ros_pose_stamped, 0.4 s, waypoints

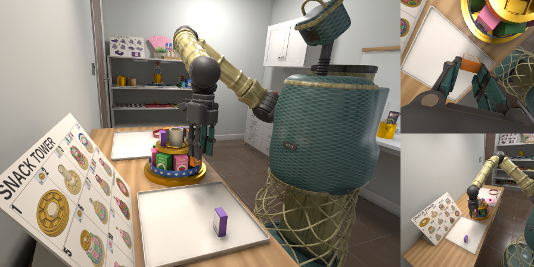R 627 -47 162, 0 1 -100, -100 -9 -1, 35. Camera 1007 441 400, -58 -76 -29, -80 60 5
pose: {position: {x: 0.6273, y: -0.0471, z: 0.1623}, orientation: {x: -0.739, y: 0.674, z: 0.000, w: 0.003}}
gripper: {position: 0.0346}

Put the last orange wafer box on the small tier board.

pose: {position: {x: 0.6408, y: -0.1400, z: 0.1956}, orientation: {x: -0.520, y: 0.854, z: -0.001, w: -0.001}}
gripper: {position: 0.0328}
